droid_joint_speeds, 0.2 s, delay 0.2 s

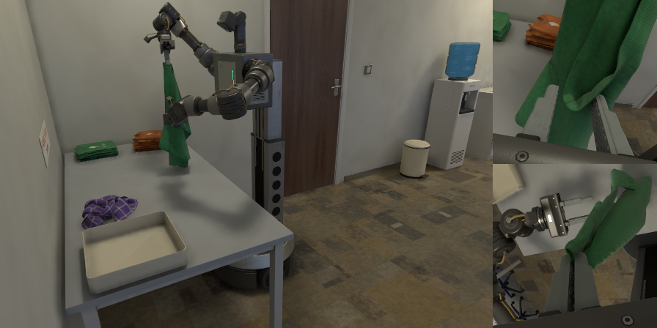R joints 141 24 -101 110 -51 39 27, 433 -32 1346, 9 43 -90, -15 -89 -43, 3. L joints 75 45 -90 111 -27 25 63, 456 50 1075, -16 -91 -37, -99 17 0, 36. Torso joints 810. Base. Camera 893 1627 1454, -44 -82 -36, -88 48 -2

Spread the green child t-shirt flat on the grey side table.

[-0.01, 0.01, -0.01, 0.00, 0.00, 0.00, -0.02, 1.00, 0.00, -0.02, 0.00, -0.02, 0.00, 0.00, 0.00, 0.68, 0.000, 0.000, 0.000, 0.00]
